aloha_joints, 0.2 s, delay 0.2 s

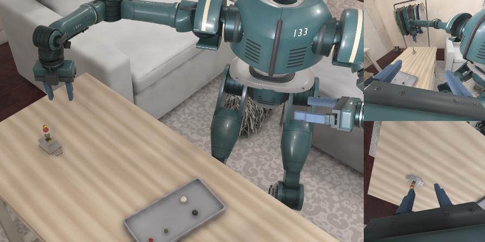R joints 66 92 -55 83 -91 101 159, 348 -607 197, 0 -1 -100, -21 98 -1, 50. L joints 43 34 -12 111 -59 87 -57, 377 102 335, -20 -95 -24, -90 28 -33, 110. Torso joints 284. Base. Camera 1274 7 1119, -69 -18 -70, -25 97 0
[0.757, 0.600, -0.218, 1.934, -1.022, 1.516, -1.003, 1.00, 1.144, 1.606, -0.952, 1.442, -1.586, 1.761, 2.770, 0.45, 0.284, 0.000, 0.000, 0.000]

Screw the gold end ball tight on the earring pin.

[0.757, 0.600, -0.218, 1.935, -1.023, 1.516, -1.003, 1.00, 1.142, 1.603, -0.954, 1.434, -1.586, 1.759, 2.765, 0.45, 0.284, 0.000, 0.000, 0.000]
